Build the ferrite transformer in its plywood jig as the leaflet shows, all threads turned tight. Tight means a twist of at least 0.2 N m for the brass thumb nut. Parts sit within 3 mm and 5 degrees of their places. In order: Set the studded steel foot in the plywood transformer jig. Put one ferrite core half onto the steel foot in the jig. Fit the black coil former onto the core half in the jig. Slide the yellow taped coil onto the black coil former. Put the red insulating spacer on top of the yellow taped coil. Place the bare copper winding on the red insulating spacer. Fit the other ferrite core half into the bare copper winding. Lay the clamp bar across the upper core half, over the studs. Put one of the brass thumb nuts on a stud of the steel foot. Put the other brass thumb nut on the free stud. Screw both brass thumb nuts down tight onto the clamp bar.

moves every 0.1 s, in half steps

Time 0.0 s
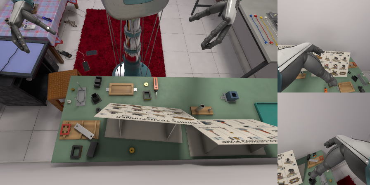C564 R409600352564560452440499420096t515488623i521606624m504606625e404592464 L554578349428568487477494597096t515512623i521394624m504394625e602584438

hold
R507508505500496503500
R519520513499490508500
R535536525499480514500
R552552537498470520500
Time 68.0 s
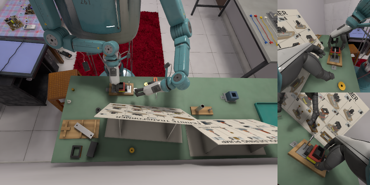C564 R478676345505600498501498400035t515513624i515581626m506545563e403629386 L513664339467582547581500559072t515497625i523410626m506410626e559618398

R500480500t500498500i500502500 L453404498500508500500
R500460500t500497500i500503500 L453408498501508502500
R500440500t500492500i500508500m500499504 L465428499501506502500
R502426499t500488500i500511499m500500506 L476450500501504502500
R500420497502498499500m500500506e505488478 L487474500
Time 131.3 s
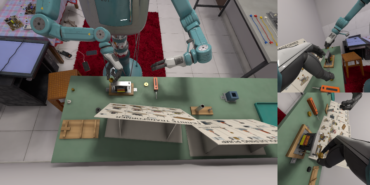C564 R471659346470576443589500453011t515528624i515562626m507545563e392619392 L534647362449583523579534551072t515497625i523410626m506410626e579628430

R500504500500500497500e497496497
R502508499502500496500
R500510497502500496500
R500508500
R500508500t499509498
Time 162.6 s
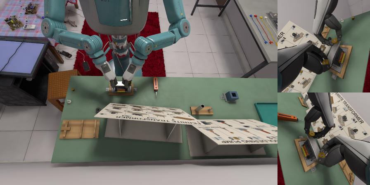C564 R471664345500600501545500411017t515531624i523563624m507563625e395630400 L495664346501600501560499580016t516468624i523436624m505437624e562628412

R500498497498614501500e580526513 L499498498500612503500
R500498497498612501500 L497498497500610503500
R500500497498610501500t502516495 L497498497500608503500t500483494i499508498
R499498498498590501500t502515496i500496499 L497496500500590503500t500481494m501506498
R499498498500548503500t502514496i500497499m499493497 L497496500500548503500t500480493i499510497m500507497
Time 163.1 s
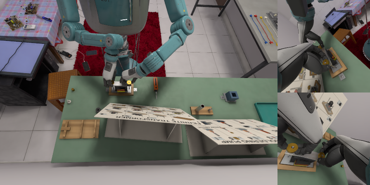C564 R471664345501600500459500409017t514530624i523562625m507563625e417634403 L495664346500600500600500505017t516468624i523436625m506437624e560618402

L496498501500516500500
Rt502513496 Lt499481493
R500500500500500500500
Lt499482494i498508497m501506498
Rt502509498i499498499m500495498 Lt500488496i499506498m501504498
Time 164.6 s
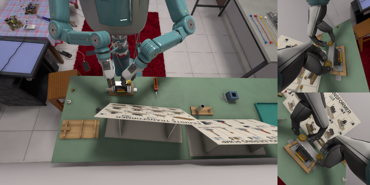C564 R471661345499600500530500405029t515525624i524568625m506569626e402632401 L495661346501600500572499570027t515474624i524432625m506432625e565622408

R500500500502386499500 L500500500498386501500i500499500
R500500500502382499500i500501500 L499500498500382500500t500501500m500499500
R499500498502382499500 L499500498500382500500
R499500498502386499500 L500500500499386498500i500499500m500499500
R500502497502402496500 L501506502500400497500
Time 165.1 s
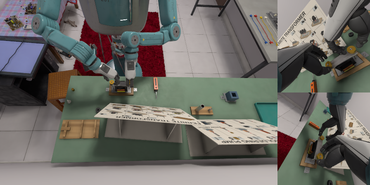C564 R470661345499600499597501477029t515525624i524569625m506569626e391621393 L495661345499600500477500597029t515475624i524431625m506431625e550633411

R502508499502424496500e529470473 L500512503500422497500
R500514500502452499500 L498516501502452499500
R500514500 L498516501502478499500
R501510502 L501512502
R500504500500500500500 L500506503
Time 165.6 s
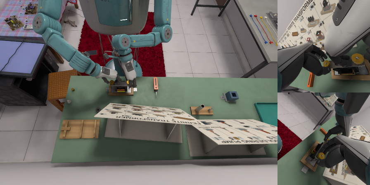C564 R471664345500600500600500506029t515525624i524569625m506569626e396617390 L495664346500600500449500586030t515475624i524431625m506431625e538635410

hold
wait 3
Rt500503500i500497500m500497500 Lt500498500i500502500m500502500
Rt500506500i500495500m500495500 Lt500496500i500504500m500505500
Ri500495500m500494500 Lt500496500
Rt500501500i500499500m500499500 Lt500496500i500504500m500505500
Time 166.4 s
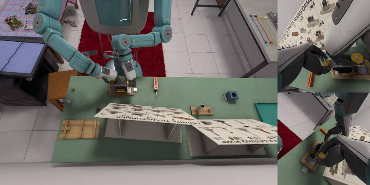C564 R470664345500600500600500506022t515528625i524565626m506565626e396617390 L494664346500600500449500586024t515473624i524434625m506435625e538635410

Rt501507498i500498499m500498498 Lt500501500i500504500
Rt501514495i499495498m500495497 Lt501492498i499502499m500503499
Rt501514496 Lt502482495i499506498m500507497
Rt502518494i499493498m500493498 Lt502474491i498509497m499510495
R503500500500506500500t503521493i499491497m500492497 L502500499500508500500i499510497m499511495
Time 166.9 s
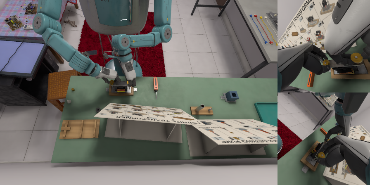C564 R470664345500600500600500505017t515531624i523564625m506563624e396617390 L494664346500600500450500586017t515469624i523437624m506438625e538635410

R503500500500544500500t503522492i499490497m500491496 L500500497500544500500t502476491i498511497m499512495
R500500500500584500500e467540536 L500498497500584500500t503477492m500511496
R501500502500604500500t503521492 L500498500500604500500t502479493i499509497m500509496
R502500499500610500500t503520493i498492497m499493497 L499498498498610501500t501482494i499508498m501507497e595464503
R502500499500612500500t503519493 L499498498500612503500t499484495i499507498m500506498
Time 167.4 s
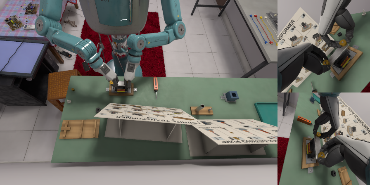C564 R470664345499600501574501433017t515531624i523563624m506562624e391625397 L494664346501600500526499597016t517469624i524438625m506439624e556631412

R502500499499614498500t503519494i499492498 L499498498501614502500t499486496i499505499m500505498
R502498499497612500500 L499498498500612503500t499487496m500505498
R500498497498608501500i499492498e581526512 L499498498500608503500t499488497i499505499
R500500497498606501500 L499498498500606503500t499489497i499504498m501504498
R500500497498606501500t502518494i498493498m500494498 L499498498501604502500t499490497
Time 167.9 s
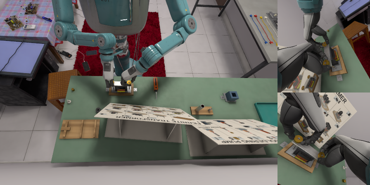C564 R470664345501600501486501401017t515531624i524563625m506562624e408634402 L495664346501600500595499531017t516470624i524437625m506438625e565619406

R500498497498588501500t502517494i499494498m500495498 L499498498500584503500i499504499m500503499
R500498500498548501500t502516495 L497498500500546503500t498489497i499505499m500505498
Rt503516495 Lt499486496i499506499m500506498
Ri499493498 Li499506498
Rt504517495 Lm500505498
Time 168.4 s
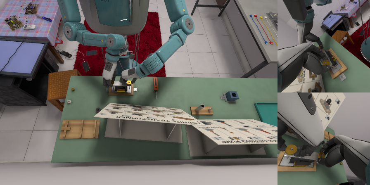C564 R471664345500600500457500410017t514531624i524563625m506563624e419634403 L494664346500600500600500502017t516470624i523438625m506439625e560616400

Rt502510498i499496499m500497499 Lt499492498i500503499m500503499
R500498497t500501500i500499500m500499500 L499496498499500498500t500499500i500500501m500501500
R500496497t499499500i500501500m500501500 L500496500t500501500i500499500m500499500
R500494500t500499500i500502500m500502500 L500494500t500501500i500498500m500498500
R500492500500494500500t500499499i500503500m500503500 L503492500500494500500t500501500i500498500m500497500
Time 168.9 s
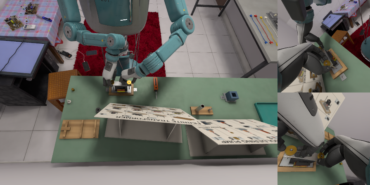C564 R471663345500600500457500410022t514528624i524565625m506564624e419634403 L494663346500600500600500503022t516473625i524436625m506437625e560616400

R500486500500482500500t500499499i500503500m500503500e479494491 L503488500500480500500t500502500i500497500m500497500
R500486500500458500500t500498499e456496488 L501488502500456500500t500503500i500497500m500497500
R498492501501426502500t500498500m500502500e427498491 L500492500500426500500i500497500m500496500
R498498501501404502500t501498500i500501500e410494493 L500498500500406500500
R498500501502396499500t501498501m500502501 L498500501500398500500e511532535
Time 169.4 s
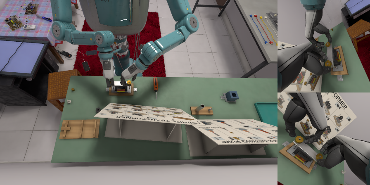C564 R471661345499600500514500401027t514526624i524568625m506568624e406633401 L495661346501600500582499557029t516475624i524432625m506432625e567618406

R500500500502394499500i500502501 L498500501500394500500i500499500m500499500
R500500500502390499500 L497500500500388500500m500499500
R499500498502384499500i500501500 L499500498498382501500
R499500498502384499500 L500500497498382501500
R499500498502386496500 L502500499500386500500
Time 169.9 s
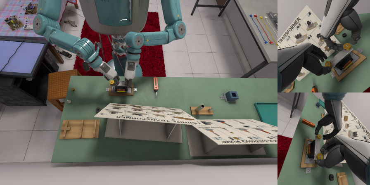C564 R470661345498600500592501460030t515524624i524569625m506569625e391623395 L494661345499600500494500600030t516475624i524431625m506431625e556629410

R499504498502404496500 L501504502500402497500
R502510499500426497500e529472473 L500512503500426497500
R503514500502454499500 L498516501500454497500
R500512500 L500516500
R500508500500496500500 L501510502502496499500
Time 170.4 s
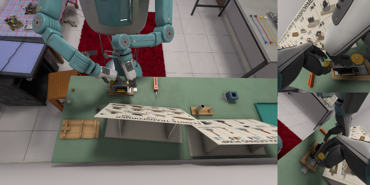C564 R471664345500600500600500506030t515524624i524569625m506569625e396617389 L495664345500600500449500586030t516475624i524431625m506431625e540634409

R500504500
L500502500
hold
Rt500501500m500499500 Lt500499500
Rt500505500i500496500m500495500 Lt500495500i500505500m500505500
Rt500505500
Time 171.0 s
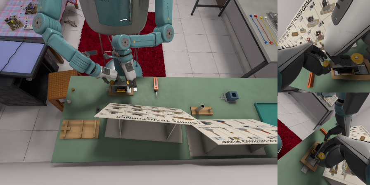C564 R471664345500600500600500506027t515526624i524568625m506567625e396617390 L495664346500600500449500586028t516474624i524432625m506432625e540634409

Rt500505500i500496500m500495500 Lt499495500i500505500m500505500
Rt500501500m501500500 Lt500496499i500501500m500501500
Rt501508498i500498500m500497499 L500500500t501487496i499504498m500504498
Rt502516495i499494498m500493497 Lt502478492i499508497m500508496
Rt501512497i499496499m499495498 Lt501482494i499507498m500506497
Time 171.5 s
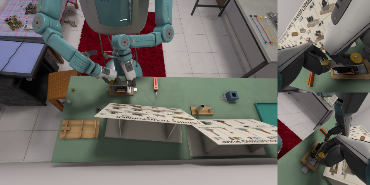C564 R470664345500600500600500506017t515531624i523563625m506563625e396617390 L494664346500600500450500586017t516469624i524437625m506437624e540634409

Rt501511497 Lt501480493i499508498m499508497
R502500499500528500500t501512496i500496499m500495498 L502498499500528500500t501479492i498509497m499509496e531492500
R502500499500570500500t501513496e469532529 L500498497500570500500t501478492i498511497m499510496
R500500500500598500500t501511497e473548542 L502498499500598500500t501480493i499510497
R500500500500608500500t501512497 L502498499500608500500
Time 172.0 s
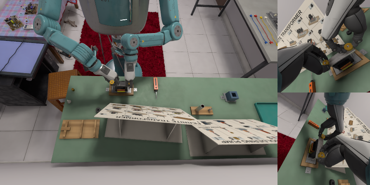C564 R470664345499600500590501456017t515531624i524563625m506563625e391623395 L494664346501600501498500600017t516469624i524438625m505437624e552631410

R502500499500610500500t502515495i499495498m500494497 L502498499500612500500t501481494i499509497m500508497
R502500499500612500500i498494498 L502498499500614503500t500482494i498508497
R502500499499612498500t502517495i498493498m499492497 L502498499500612503500t500483495i498506498m501507498
R500498497497608500500t502518494i499492498m499491497e571528513 L500498497500606503500t500484495i499506498e531444471
R500498497498604501500t502519494 L500498497500602503500t500485495
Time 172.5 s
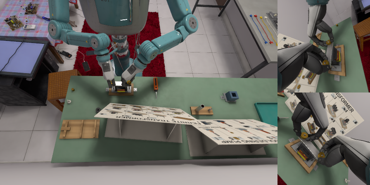C564 R470664345501600500513500401016t515531624i524563625m506562625e401633402 L494664346501600500583499556017t516469624i524438625m506437625e567619407

R500500497500604503500i499492498 L502498496501602502500m500506497
R500500500500600503500t502517495i499493498m500493497 L499498498501600502500t500486496i499505499m500506498
R500498500500566503500t502516495i499494498 L499498498500568503500
R500498500500528503500t502514496i499495499m500494498
Rt502513497 L497498500t499486496
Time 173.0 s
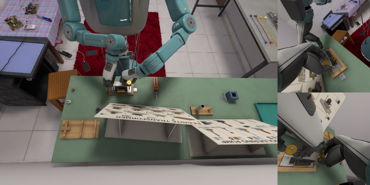C564 R471664345500600500456500410017t514531624i524563625m506562625e419634403 L495664346500600500600500503017t516469624i524437625m506437625e561614400

R499500498500500500500t502512497i499496499m500494498 Lt499487496
R499500498t502511497m500494498 Lt499488496m500505498
Rt502508498i499497499m500496499 Lt499490497i499504498m500504498
Rt501503499i500499499m500499499 L497498500t500496499i500501499m500501499
R500498500t499500500i500501500m500501500 L499496498t501500500i500499500m500499500
R500496500t500499500i500501500 L499494498t500501500i500498500m500499500
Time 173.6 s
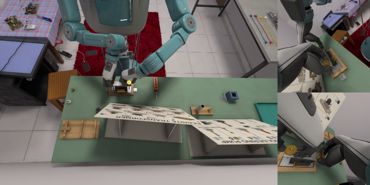C564 R471664345500600500457500410020t514529624i524564625m506563625e419634403 L494664346500600500600500503020t516472624i524437625m506436625e561614400

R500494500500498500500t500499500i500502500m500502500 L500494500t500501499i500498500m500498500
R500488500500488500500t500499500i500503500m500503500e485494492 L500490500500488500500t499501499i500498500m500497500
R500486500500472500500t500496500i500505500m500505500 L500486500500472500500t500503499i500496500m500496500
R498490501500444500500 L501490502502444499500t500503500
R498496501500416500500t501497500m500503500 L501496502502418499500t500502501e534518534
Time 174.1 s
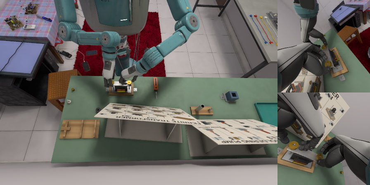C564 R471661345500600500485500401029t514525625i524569625m506568625e413633402 L495661346501600501595499531028t516475624i524432625m506432625e565614402

R498498501500402500500 L500498500500402500500i500498501m500499501
R500500500500400500500 L500500500498398501500t499500501
R500500500502398499500 L500500500498396501500m500499500
R500500500502390499500 L500500500500390500500
R499500498502382499500 L499500498500384500500
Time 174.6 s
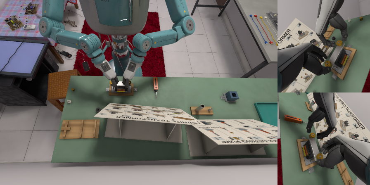C564 R471662345499600500572501431030t515524625i524569625m506569625e393628398 L495661346500600501530499596030t515475625i524431626m506431625e565622408

R499500498502384499500 L499500498499384498500
R499500498503390497500e505448459 L499500498499388498500
R502504499502410496500 L500508500499408498500
R502510499500434497500 L501514502500434497500
R500514500502464499500 L501516502502464499500
